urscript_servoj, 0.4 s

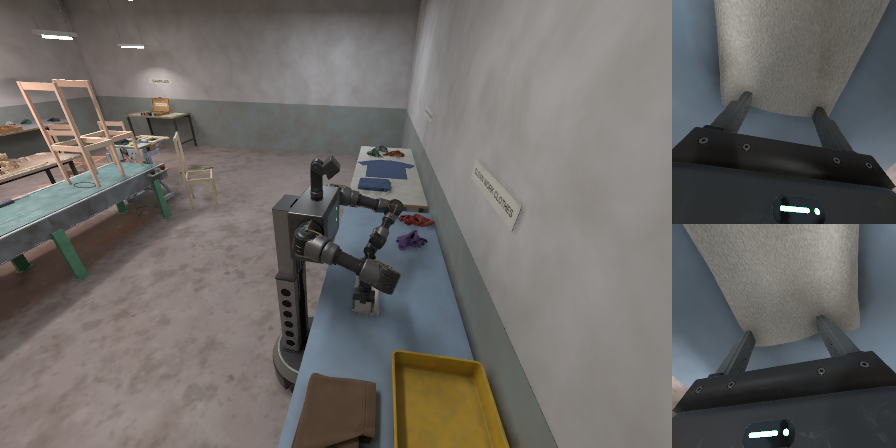R joints 80 15 -123 120 -62 -24 100, 339 -138 23, -2 0 -100, 100 2 -2, 86. L joints 80 12 -124 120 -62 -25 -75, 335 129 22, -1 0 -100, -100 -2 1, 85. Torso joints 807. Base. Camera 416 -1231 1180, -18 84 -50, 98 22 2
servoj([1.3992, 0.2531, -2.1519, 2.0880, -1.0803, -0.4262, 1.7527]) # right
rq_move(55) # right
servoj([1.3968, 0.2162, -2.1574, 2.0876, -1.0887, -0.4352, -1.3084]) # left
rq_move(57) # left
set_torso([0.807])
set_base([0.000, 0.000, 0.0000])

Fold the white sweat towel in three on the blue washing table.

servoj([1.4107, 0.2485, -2.1475, 2.1034, -1.0931, -0.4146, 1.7739]) # right
servoj([1.4059, 0.2168, -2.1522, 2.1004, -1.0950, -0.4209, -1.2984]) # left
rq_move(56) # left
